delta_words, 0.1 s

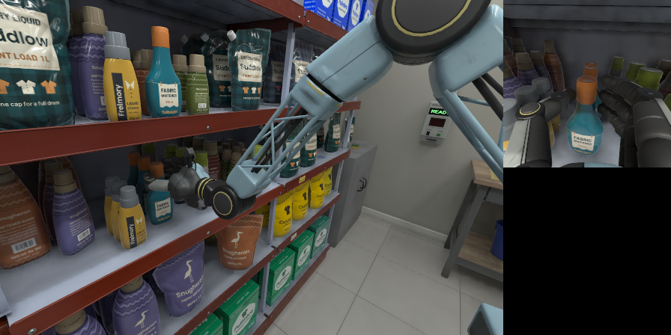R -257 279 653, -83 5 55, 55 0 83, 41, tips 0 -32 175, 30 32 178, 0 32 178, -30 32 178. Base. Camera 444, 2 35 94, 100 -6 0

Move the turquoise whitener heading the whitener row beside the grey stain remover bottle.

R right 0 close 7t500504500i500495500m500495500r500494500 B500500500
